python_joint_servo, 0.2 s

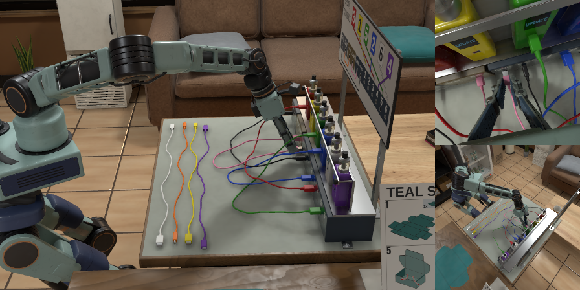R joints -118 -64 -113 87 -82 54 53, 647 -278 836, 37 -20 -91, -48 -88 0, 14. Torso joints 271. Base. Camera -139 -1312 1623, 40 75 -52, 87 -49 -3
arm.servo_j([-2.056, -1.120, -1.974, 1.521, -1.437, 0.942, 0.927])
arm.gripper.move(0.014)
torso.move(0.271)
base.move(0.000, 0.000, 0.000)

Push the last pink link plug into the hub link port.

arm.servo_j([-2.068, -1.131, -1.976, 1.491, -1.433, 0.947, 0.909])
arm.gripper.move(0.000)
